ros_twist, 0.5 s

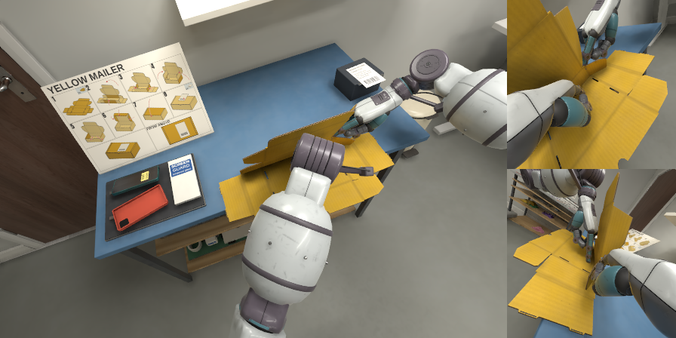R 770 -185 803, 4 26 -96, 13 95 27, 0, tips 36 102 107, 21 153 141, 8 54 93. L 669 -1 803, -14 6 -99, -91 40 15, 0, tips 37 -102 108, 27 -157 139, 8 -54 93. Base. Camera 377 206 1426, 55 -8 -83, -33 -94 -12

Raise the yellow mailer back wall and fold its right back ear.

right_twist: {linear: {x: 0.099, y: -0.091, z: 0.026}, angular: {x: -0.24, y: 0.02, z: -0.01}}
right_gripper: {position: 0.000}
right_thumb: {thumb_x: 0.000, thumb_y: 0.000, thumb_z: 0.000}
right_index: {index_x: 0.000, index_y: 0.000, index_z: 0.000}
right_middle: {middle_x: 0.000, middle_y: 0.000, middle_z: 0.000}
left_twist: {linear: {x: 0.000, y: 0.001, z: 0.005}, angular: {x: 0.00, y: 0.00, z: 0.00}}
left_gripper: {position: 0.000}
left_thumb: {thumb_x: 0.000, thumb_y: 0.000, thumb_z: 0.000}
left_index: {index_x: 0.000, index_y: 0.000, index_z: 0.000}
left_middle: {middle_x: 0.000, middle_y: 0.000, middle_z: 0.000}
cmd_vel: {linear: {x: 0.000, y: 0.000}, angular: {z: 0.000}}
